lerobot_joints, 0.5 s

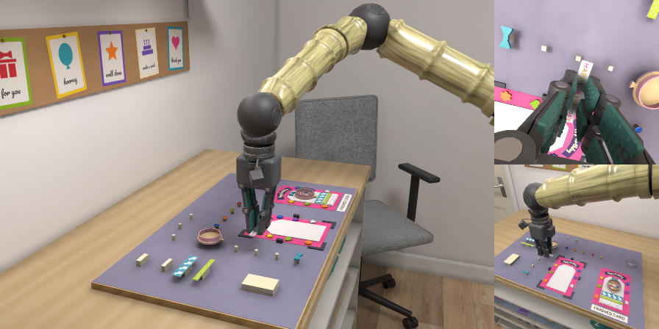R joints 118 11 65 98 116 70 -13, 682 142 77, 1 0 -100, 100 -2 1, 12. Torso joints 540. Camera 395 978 498, 33 -89 -31, -94 -35 -1
{"j1.pos": 118.2, "j2.pos": 11.3, "j3.pos": 65.2, "j4.pos": 97.5, "j5.pos": 116.3, "j6.pos": 69.6, "j7.pos": -13.4, "grip.pos": 10, "t1.pos": 539.7}

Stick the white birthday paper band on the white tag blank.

{"j1.pos": 122.6, "j2.pos": 21.0, "j3.pos": 63.0, "j4.pos": 115.0, "j5.pos": 113.7, "j6.pos": 66.4, "j7.pos": -7.2, "grip.pos": 8, "t1.pos": 539.6}
